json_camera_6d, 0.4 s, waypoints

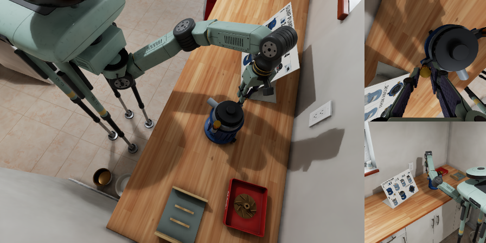R 249 -104 686, -1 41 91, -98 19 -10, 25. Base. Camera 798, 2 -41 -91
{"arm": {"position": [0.249, -0.104, 0.686], "rotation": [0.219, 0.889, -0.402, -0.976, 0.194, -0.104], "gripper": 0.025}, "base": [0.000, 0.000, 0.000]}

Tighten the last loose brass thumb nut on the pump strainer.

{"arm": {"position": [0.249, -0.104, 0.687], "rotation": [-0.666, 0.673, -0.320, -0.745, -0.616, 0.256], "gripper": 0.021}, "base": [0.000, 0.000, 0.000]}
